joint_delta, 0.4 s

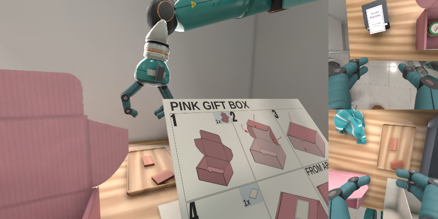R joints 133 82 -116 123 -82 63 -11, 440 -244 218, 27 1 -96, -26 -96 -8, 51, tips 0 -35 132, 12 33 133, -12 34 133. L joints 100 94 -77 126 -88 80 -65, 422 311 220, 28 6 -96, -49 -85 -20, 68, tips 0 43 145, 12 -42 147, -12 -43 147. Torso joints 471. Base. Head -43 5. Camera 175 -63 266, 73 -68 -9, -68 -73 0

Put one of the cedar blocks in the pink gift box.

R396448452391452407501501t500499500i500501500m500501500 L502501501501501501500501t500500500i500500500m500500500 B500500500
